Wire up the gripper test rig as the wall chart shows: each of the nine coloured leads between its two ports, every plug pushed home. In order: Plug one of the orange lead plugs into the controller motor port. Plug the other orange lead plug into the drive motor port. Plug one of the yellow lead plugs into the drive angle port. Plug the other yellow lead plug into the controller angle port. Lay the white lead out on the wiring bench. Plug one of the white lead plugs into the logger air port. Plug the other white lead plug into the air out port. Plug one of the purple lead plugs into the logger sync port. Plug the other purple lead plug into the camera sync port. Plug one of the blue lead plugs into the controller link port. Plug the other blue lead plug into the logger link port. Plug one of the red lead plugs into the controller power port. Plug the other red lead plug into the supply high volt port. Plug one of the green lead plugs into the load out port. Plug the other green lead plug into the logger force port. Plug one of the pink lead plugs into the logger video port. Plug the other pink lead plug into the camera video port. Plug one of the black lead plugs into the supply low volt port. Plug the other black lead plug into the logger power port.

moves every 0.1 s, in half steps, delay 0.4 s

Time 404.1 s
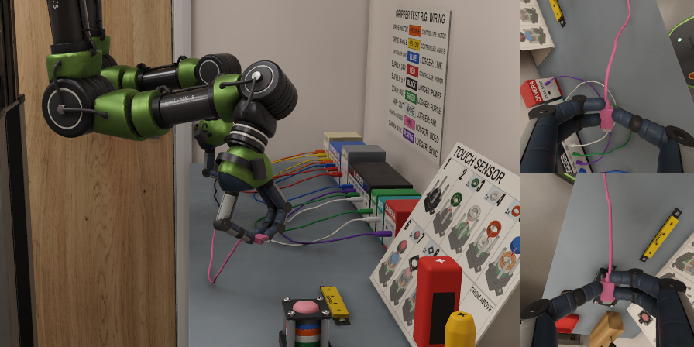C514 R501596529521598493577488563009t500486628i512511630m488513631e422551571 L491599639545586476424551541009t500514627i512489629m488486630e402551685

R546430660505458474500 L599420569545552497500
R546432660506460477500 L597422568544552503500
R546432660506460479500 L596424566541550508500
R546432660508460481500 L586432559539548514500
R546432660506460483500 L577438552535542516500
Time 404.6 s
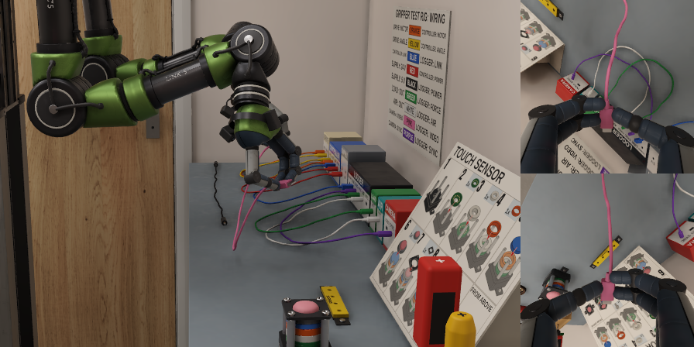C514 R511582560541591500553476581009t500486628i512511630m488513631e414551573 L511583652550584479454546576009t500514627i512489629m488486630e413551680

R545434649506462484500 L556452540527532515500
R538440635503466488500 L539464530519524510500
R529452606503474490500 L520478518
R518466576503482494500
R510480543t500508496i500493497 L500496502502502500500
